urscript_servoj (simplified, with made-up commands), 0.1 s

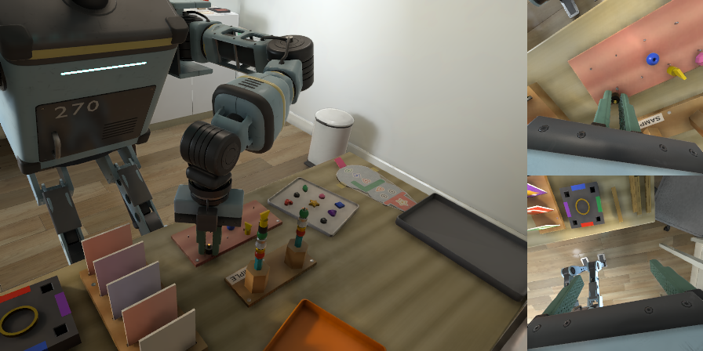R joints 37 117 23 124 128 -95 40, 342 -363 273, 0 0 -100, 0 -100 0, 110. L joints 128 12 -103 87 -84 78 31, 522 12 23, -1 0 -100, 67 74 0, 14. Torso joints 320. Base. Camera 921 -275 507, -58 60 -55, 67 74 9
right: servoj([0.6473, 2.0474, 0.3967, 2.1669, 2.2282, -1.6537, 0.7042])
right: rq_move(0)
left: servoj([2.2259, 0.2086, -1.8053, 1.5116, -1.4706, 1.3618, 0.5438])
left: rq_move(223)
set_torso([0.320])
set_base([0.000, 0.000, 0.0000])

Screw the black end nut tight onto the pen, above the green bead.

left: servoj([2.2833, 0.2161, -1.7910, 1.5181, -1.4179, 1.3918, 0.5649])
left: rq_move(231)
